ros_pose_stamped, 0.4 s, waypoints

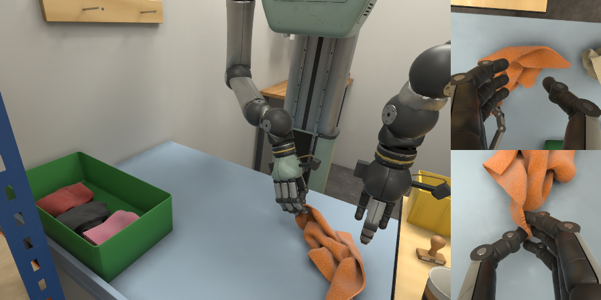R 316 131 58, 15 46 -88, 98 -21 6, 0, tips 0 -5 142, 23 3 144, 0 11 147, -23 1 144. L 398 293 143, 0 0 -100, 100 0 0, 46, tips 0 32 145, 23 -31 147, 0 -31 147, -23 -31 147. Base. Camera 922 271 506, -76 -47 -44, -55 83 5
right_pose: {position: {x: 0.3156, y: 0.1313, z: 0.0583}, orientation: {x: -0.749, y: -0.614, z: -0.210, w: 0.133}}
right_gripper: {position: 0.0000}
right_thumb: {thumb_x: 0.0000, thumb_y: -0.0054, thumb_z: 0.1422}
right_index: {index_x: 0.0230, index_y: 0.0026, index_z: 0.1440}
right_middle: {middle_x: 0.0000, middle_y: 0.0107, middle_z: 0.1473}
right_ring: {ring_x: -0.0230, ring_y: 0.0012, ring_z: 0.1438}
left_pose: {position: {x: 0.3984, y: 0.2931, z: 0.1432}, orientation: {x: -0.708, y: -0.706, z: -0.002, w: 0.001}}
left_gripper: {position: 0.0459}
left_thumb: {thumb_x: 0.0000, thumb_y: 0.0325, thumb_z: 0.1450}
left_index: {index_x: 0.0230, index_y: -0.0311, index_z: 0.1467}
left_middle: {middle_x: 0.0000, middle_y: -0.0311, middle_z: 0.1468}
left_ring: {ring_x: -0.0230, ring_y: -0.0311, ring_z: 0.1465}
base: {forward: 0.0000, left: 0.0000, turn_left: 0.000}

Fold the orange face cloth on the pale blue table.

right_pose: {position: {x: 0.3115, y: 0.0945, z: 0.0643}, orientation: {x: -0.712, y: -0.643, z: -0.242, w: 0.148}}
right_thumb: {thumb_x: 0.0000, thumb_y: 0.0043, thumb_z: 0.1380}
right_index: {index_x: 0.0230, index_y: 0.0009, index_z: 0.1433}
right_middle: {middle_x: 0.0000, middle_y: -0.0011, middle_z: 0.1424}
right_ring: {ring_x: -0.0230, ring_y: -0.0006, ring_z: 0.1428}
left_pose: {position: {x: 0.3982, y: 0.2931, z: 0.1434}, orientation: {x: -0.708, y: -0.706, z: -0.002, w: 0.001}}
left_thumb: {thumb_x: 0.0000, thumb_y: 0.0326, thumb_z: 0.1449}
left_index: {index_x: 0.0230, index_y: -0.0308, index_z: 0.1466}
left_middle: {middle_x: 0.0000, middle_y: -0.0306, middle_z: 0.1467}
left_ring: {ring_x: -0.0230, ring_y: -0.0306, ring_z: 0.1464}
base: {forward: 0.0001, left: -0.0001, turn_left: 0.000}
